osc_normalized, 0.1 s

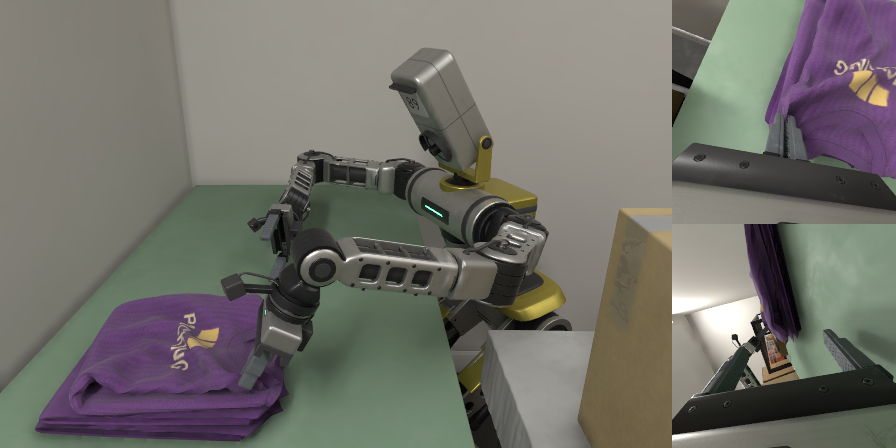R 509 -8 882, 53 81 -25, -14 -21 -97, 104. L 646 374 891, 47 -14 -87, -29 -96 0, 4. Base. Camera 749 984 1371, -34 -86 -38, -93 37 -2

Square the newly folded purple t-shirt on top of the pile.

[-0.055, -0.042, 0.000, 0.012, -0.006, -0.001, -1.00, 0.000, 0.000, 0.000, 0.000, 0.000, 0.000, 0.99, 0.000, 0.000, 0.000]
